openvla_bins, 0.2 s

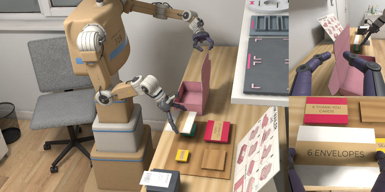R 174 119 1773, 65 73 23, -30 52 -80, 126, tips 0 -89 136, 0 86 138. L 322 -251 2004, 10 68 -73, -98 19 4, 24, tips 0 21 146, 0 -20 147. Base. Camera 1140, -11 -84 -53

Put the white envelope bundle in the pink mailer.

135 101 161 130 128 126 255 128 128 128 128 128 128 128 128 127 128 128 128 48 128 128 128 128 128 128 128 128 128
